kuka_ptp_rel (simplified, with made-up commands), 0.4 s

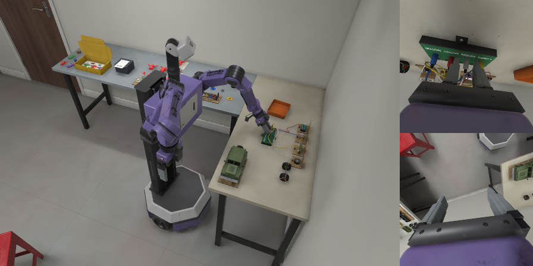R joints 159 -15 -67 84 69 -125 -17, 355 -476 1262, 0 0 -100, 0 100 0, 94. L joints 129 -14 -25 122 -49 40 43, 510 368 827, 59 9 -80, -15 99 0, 32. Torso joints 705. Base. Camera 785 -1008 2134, -35 61 -71, 87 50 0

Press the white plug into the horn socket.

R: PTP_REL {A1 -0.11, A2 0.11, A3 0.06, A4 -0.15, A5 0.03, A6 0.00, A7 0.08}
L: PTP_REL {A1 20.67, A2 3.98, A3 2.16, A4 11.89, A5 -16.69, A6 -12.44, A7 11.90}
